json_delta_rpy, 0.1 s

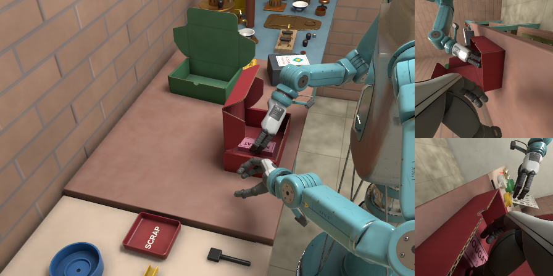R 409 -2 33, 45 0 -89, 3 100 2, 59, tips 15 10 124, 21 84 125, 4 84 125. L 398 244 101, 80 1 -60, -6 100 -5, 50, tips 15 -14 124, 21 -79 126, 4 -79 125. Base. Camera 215 942 849, 28 -72 -64, -95 -32 -5

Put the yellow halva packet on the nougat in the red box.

{"right": {"position": {"x": -3.6, "y": -6.6, "z": 19.9}, "rotation": {"roll": 2.0, "pitch": 0.7, "yaw": -1.8}, "grip": 0.83, "thumb": {"thumb_x": 0.0, "thumb_y": -1.8, "thumb_z": 0.0}, "index": {"index_x": 0.0, "index_y": 1.2, "index_z": 0.1}, "middle": {"middle_x": 0.0, "middle_y": 1.4, "middle_z": 0.0}}}
